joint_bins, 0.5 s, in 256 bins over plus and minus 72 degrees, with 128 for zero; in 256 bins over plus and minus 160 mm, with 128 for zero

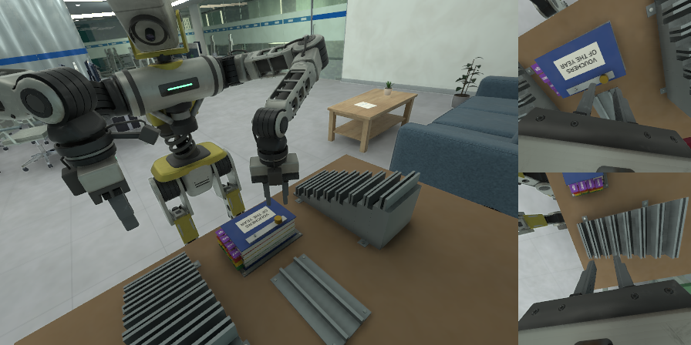R joints 125 52 -120 106 -70 84 -44, 426 -250 288, 0 0 -100, 100 1 0, 32. L joints 100 20 -112 92 -81 71 -148, 450 61 160, -1 0 -100, 60 80 0, 32. Torso joints 465. Base. Camera 821 -219 544, -71 45 -54, 59 80 -11

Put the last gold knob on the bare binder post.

128 128 128 128 128 128 128 74 128 128 128 128 128 128 128 74 128 136 128 140
